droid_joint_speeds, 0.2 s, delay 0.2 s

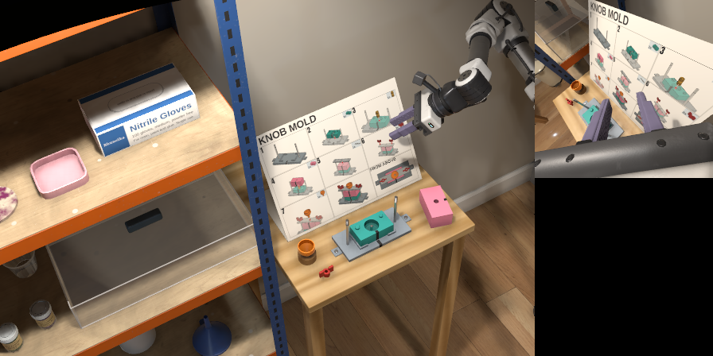R joints 55 102 -59 141 -107 89 79, 650 121 261, 76 15 -64, 18 -98 -1, 38. Torso joints 604. Base. Camera 405 1450 1611, 28 -61 -75, -94 -32 -9

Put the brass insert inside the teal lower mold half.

[0.73, -0.65, 0.20, -0.06, 0.52, -0.18, -1.34, 0.66, 0.000, 0.000, 0.000, 0.00]
